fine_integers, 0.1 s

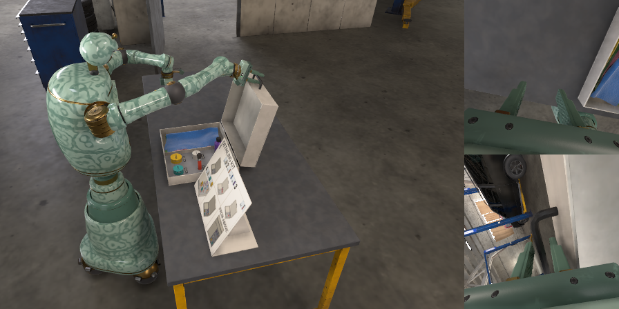R 812 -76 416, 92 -7 -38, -38 3 -92, 28. L 428 336 175, 0 0 -100, -8 -100 0, 53. Base. Camera 161 -1506 1160, 27 74 -61, 94 -33 1
81229,-7564,41637,-14443,15603,-10415,2786,42831,33646,17496,-31343,1225,-42,5305,0,0,0

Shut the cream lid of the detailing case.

81258,-7562,41720,-14439,15600,-10421,2786,42820,33638,17502,-31342,1219,-32,5305,-3,-1,1
